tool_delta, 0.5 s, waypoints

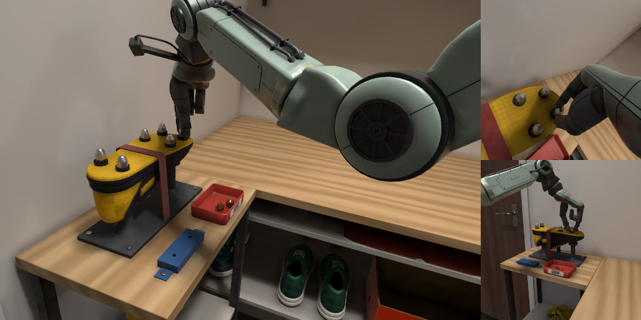R -110 213 648, -1 100 0, -18 0 98, 4, tips 12 40 147, 23 72 150, 8 54 76, -14 51 67. Camera 386, 3 39 92, 100 -9 0

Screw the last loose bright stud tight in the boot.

R518482462493503490510t506493501i498507500m500500508r500497510
